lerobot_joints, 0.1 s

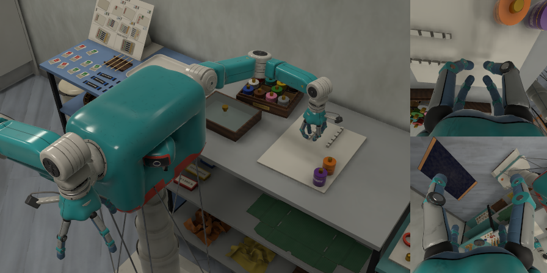R joints 9 146 3 85 -34 102 92, 309 -459 1306, 0 0 -100, 0 100 0, 126, tips 0 -73 123, 72 0 123, 0 72 123, -72 0 123. L joints 9 76 -4 103 -103 97 -22, 363 530 911, -1 0 -100, 78 -62 -1, 28, tips 0 21 123, 21 0 123, 0 -20 123, -20 0 123. Torso joints 454. Base. Camera 916 -809 2109, -48 59 -65, 80 60 -3
{"right_j1.pos": 8.7, "right_j2.pos": 146.4, "right_j3.pos": 2.7, "right_j4.pos": 85.4, "right_j5.pos": -33.7, "right_j6.pos": 102.3, "right_j7.pos": 92.3, "right_grip.pos": 100, "right_thumb_x.pos": 0.0, "right_thumb_y.pos": -72.6, "right_thumb_z.pos": 123.2, "right_index_x.pos": 72.4, "right_index_y.pos": 0.0, "right_index_z.pos": 123.3, "right_middle_x.pos": 0.0, "right_middle_y.pos": 72.4, "right_middle_z.pos": 123.3, "right_ring_x.pos": -72.4, "right_ring_y.pos": 0.0, "right_ring_z.pos": 123.3, "left_j1.pos": 8.9, "left_j2.pos": 75.6, "left_j3.pos": -3.5, "left_j4.pos": 102.9, "left_j5.pos": -102.8, "left_j6.pos": 97.3, "left_j7.pos": -22.5, "left_grip.pos": 22, "left_thumb_x.pos": 0.0, "left_thumb_y.pos": 20.5, "left_thumb_z.pos": 123.4, "left_index_x.pos": 20.5, "left_index_y.pos": 0.0, "left_index_z.pos": 122.9, "left_middle_x.pos": 0.0, "left_middle_y.pos": -20.4, "left_middle_z.pos": 123.2, "left_ring_x.pos": -20.4, "left_ring_y.pos": 0.0, "left_ring_z.pos": 122.9, "t1.pos": 453.7, "forward.pos": 0.0, "left.pos": 0.0, "turn_left.pos": 0.0}

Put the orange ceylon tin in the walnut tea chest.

{"right_j1.pos": 8.6, "right_j2.pos": 146.4, "right_j3.pos": 2.7, "right_j4.pos": 85.3, "right_j5.pos": -33.6, "right_j6.pos": 102.5, "right_j7.pos": 92.2, "right_grip.pos": 100, "right_thumb_x.pos": 0.0, "right_thumb_y.pos": -72.5, "right_thumb_z.pos": 123.2, "right_index_x.pos": 72.3, "right_index_y.pos": 0.0, "right_index_z.pos": 123.3, "right_middle_x.pos": 0.0, "right_middle_y.pos": 72.3, "right_middle_z.pos": 123.3, "right_ring_x.pos": -72.3, "right_ring_y.pos": 0.0, "right_ring_z.pos": 123.3, "left_j1.pos": 21.7, "left_j2.pos": 70.1, "left_j3.pos": -11.5, "left_j4.pos": 97.0, "left_j5.pos": -106.6, "left_j6.pos": 100.6, "left_j7.pos": -21.8, "left_grip.pos": 22, "left_thumb_x.pos": 0.0, "left_thumb_y.pos": 20.6, "left_thumb_z.pos": 123.4, "left_index_x.pos": 20.8, "left_index_y.pos": 0.0, "left_index_z.pos": 123.6, "left_middle_x.pos": 0.0, "left_middle_y.pos": -20.4, "left_middle_z.pos": 123.1, "left_ring_x.pos": -20.5, "left_ring_y.pos": 0.0, "left_ring_z.pos": 122.9, "t1.pos": 453.3, "forward.pos": 0.1, "left.pos": 0.3, "turn_left.pos": 0.0}
